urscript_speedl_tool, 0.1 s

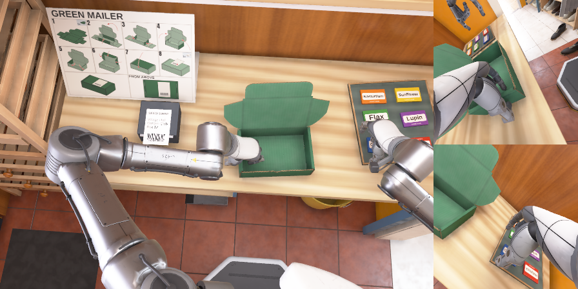R 416 1108 383, -2 100 0, -14 0 99, 50, tips 11 6 134, 16 96 135, 7 47 80, -11 43 71. L 73 1209 361, -9 100 -1, -99 -9 -14, 19, tips 15 -24 122, 18 -72 124, 7 -47 80, -11 -43 71. Base. Camera 1246, 0 94 33, 100 1 0

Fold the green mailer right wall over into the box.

speedl(in_tool([-0.004, -0.002, -0.003, 0.00, 0.00, 0.00]), a=5) # right
rq_move(132) # right
set_thumb([0.000, 0.000, 0.000]) # right
set_index([0.000, 0.000, 0.000]) # right
set_middle([0.000, 0.000, 0.000]) # right
set_ring([0.000, 0.000, 0.000]) # right
speedl(in_tool([-0.001, 0.008, 0.010, 0.00, 0.00, 0.00]), a=5) # left
rq_move(222) # left
set_thumb([0.003, -0.016, 0.000]) # left
set_index([0.003, 0.016, 0.000]) # left
set_middle([0.000, 0.000, 0.000]) # left
set_ring([0.000, 0.000, 0.000]) # left
set_base([0.000, 0.000, 0.00])
